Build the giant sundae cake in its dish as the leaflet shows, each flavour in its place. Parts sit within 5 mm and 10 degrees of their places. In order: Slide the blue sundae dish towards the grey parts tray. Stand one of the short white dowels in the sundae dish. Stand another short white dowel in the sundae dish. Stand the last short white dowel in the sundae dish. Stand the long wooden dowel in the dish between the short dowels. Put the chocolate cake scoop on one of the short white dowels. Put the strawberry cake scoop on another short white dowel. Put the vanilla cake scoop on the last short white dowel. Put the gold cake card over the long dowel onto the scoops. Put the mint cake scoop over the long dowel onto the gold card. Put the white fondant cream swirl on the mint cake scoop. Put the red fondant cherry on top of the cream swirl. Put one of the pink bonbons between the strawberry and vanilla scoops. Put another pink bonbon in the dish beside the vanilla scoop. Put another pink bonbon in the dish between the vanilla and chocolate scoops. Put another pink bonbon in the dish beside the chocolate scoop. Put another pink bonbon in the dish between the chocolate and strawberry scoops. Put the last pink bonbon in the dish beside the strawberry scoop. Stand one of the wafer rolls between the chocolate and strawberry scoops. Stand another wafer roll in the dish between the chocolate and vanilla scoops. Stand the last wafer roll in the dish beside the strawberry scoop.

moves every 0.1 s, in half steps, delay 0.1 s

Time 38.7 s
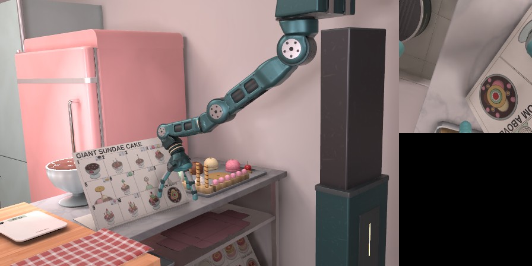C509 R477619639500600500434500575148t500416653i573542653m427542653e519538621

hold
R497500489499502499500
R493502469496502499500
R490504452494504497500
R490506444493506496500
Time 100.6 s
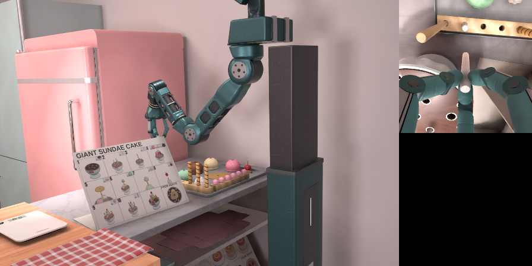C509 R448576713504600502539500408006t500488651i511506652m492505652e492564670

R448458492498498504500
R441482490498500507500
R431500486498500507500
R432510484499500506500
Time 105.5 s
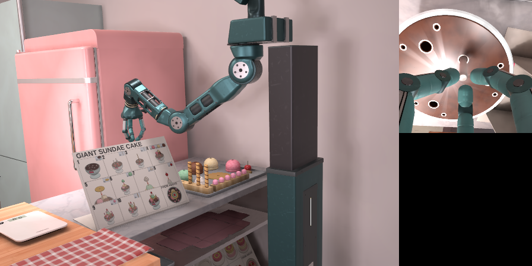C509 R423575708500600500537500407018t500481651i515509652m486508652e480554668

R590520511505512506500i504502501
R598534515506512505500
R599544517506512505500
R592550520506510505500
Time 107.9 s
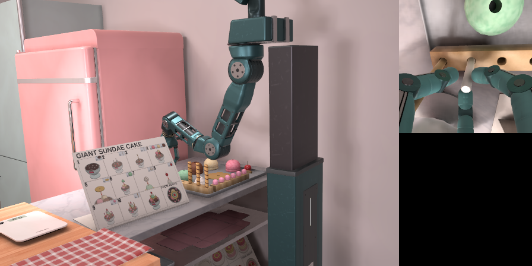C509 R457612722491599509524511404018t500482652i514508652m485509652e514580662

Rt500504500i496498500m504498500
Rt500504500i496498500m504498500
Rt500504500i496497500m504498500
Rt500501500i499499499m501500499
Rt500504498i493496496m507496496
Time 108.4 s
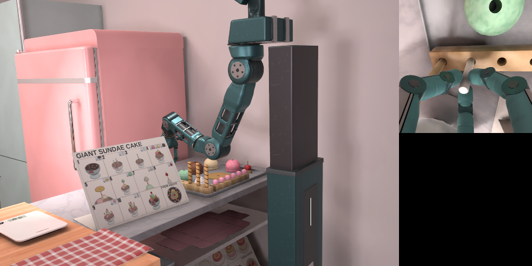C509 R457612723491599509524511404009t500487653i511506653m488507653e514580662

Rt500509495i487493492m513493492
Rt500512493i483490489m517490490
Rm516491490
R500496500i484491490
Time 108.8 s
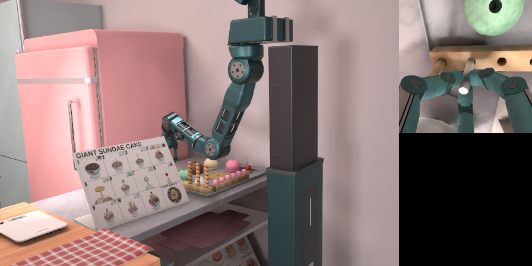C509 R457612723491599509524511404007t500488652i510506652m489506652e514580662

R500484500
R500472500
R500458500
R500448500500502500500
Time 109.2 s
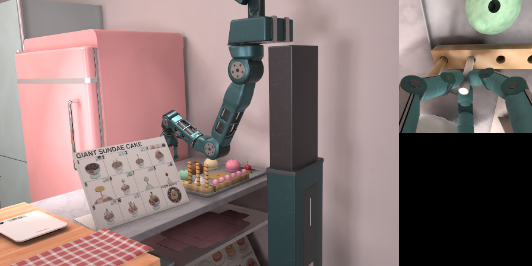C509 R457609722491599509524511404006t500489651i510506652m489506652e513580662

R502442493500504503500
R502438486499508506500
R495422481499512506500
R485408481499514506500
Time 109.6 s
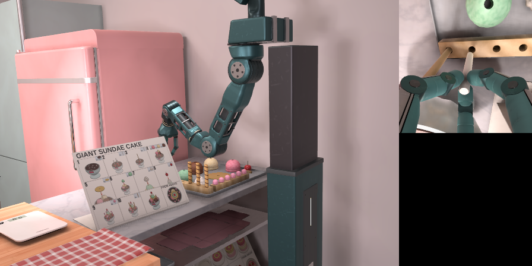C509 R457597721489599509521511403006t500489651i510506652m489506652e511578664

R467402487500512500500
R446404496499510496500
R426416509500508490500
R414432519500506487500
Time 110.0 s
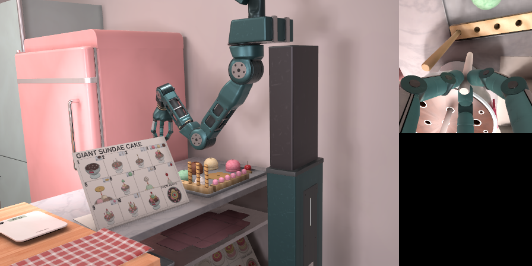C509 R451577718488599510512512401006t500489651i510506652m489506652e498569669

R404452526499502486500
R401466529498498484500
R410480527498496484500
R419490523499494488500
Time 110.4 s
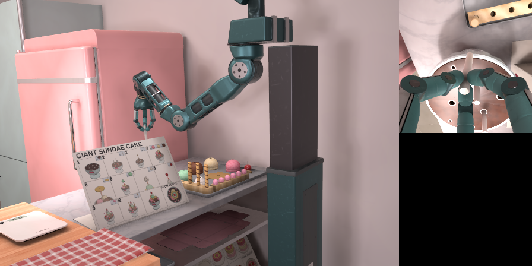C509 R432566723500600509511509401006t500489651i510506652m489506652e480549674

R426498519497494492500
R436502509495496496500
R444504500494496499500
R451508490495494504500
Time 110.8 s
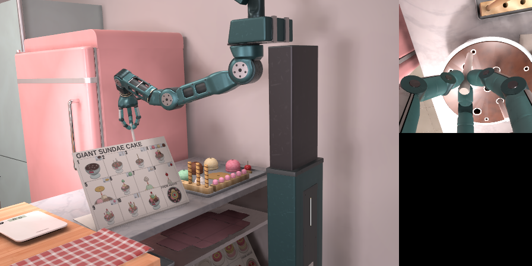C509 R416564727508600506515505401006t500489651i510506652m489506652e470528677

R455510469495494509500
R458514449497494515500
R461514444499492516500
R466514450503492513500
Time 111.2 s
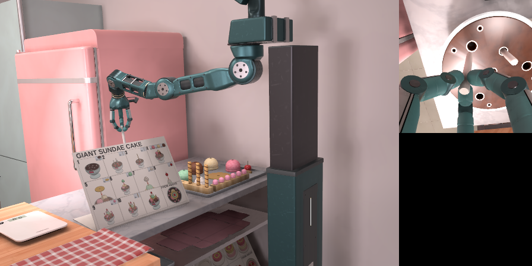C509 R407566721502600503519502402006t500489651i510506652m489506652e467521674

R475510464505494509500
R484508479504496505500
R491504492
hold
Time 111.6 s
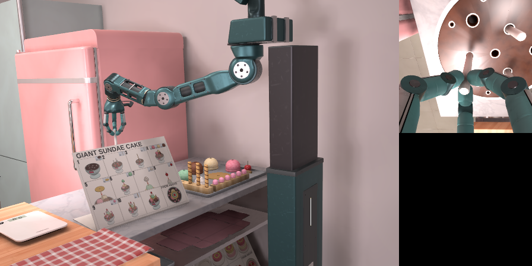C509 R401568713495600505523506403006t500489651i510506652m489506652e467528669

hold
hold
R500502500500500503500
R502504499498500504500
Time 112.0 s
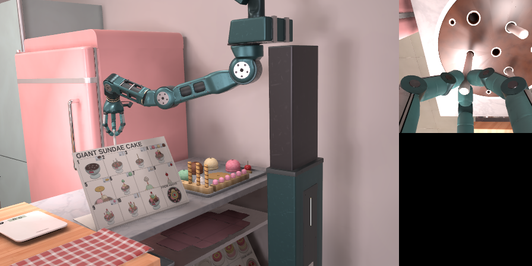C509 R400569712495600505523506403006t500489651i510506652m489506652e467528669

R503508500497500502500
R501510502
R500512500
R499512498
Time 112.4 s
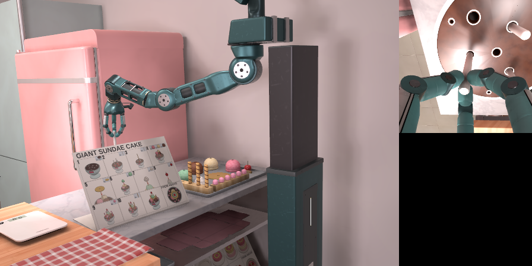C509 R400570713493600504523505403006t500489651i510506652m489506652e467530669

R499512498
R500512500
R500512500t500510495i484492490m516492490
R500510500i483492490m516492490
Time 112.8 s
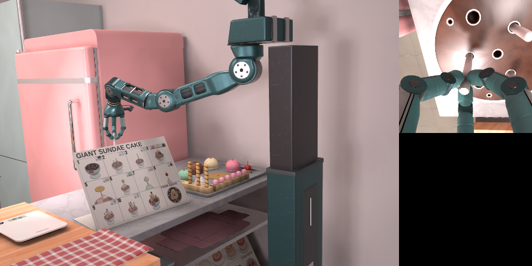C509 R400573712494600504523505403006t500489651i510506652m489506652e468531669

R500510500i483492490m516492490
R502512499i483492490
R502512499i484492490
R500512500i484492490
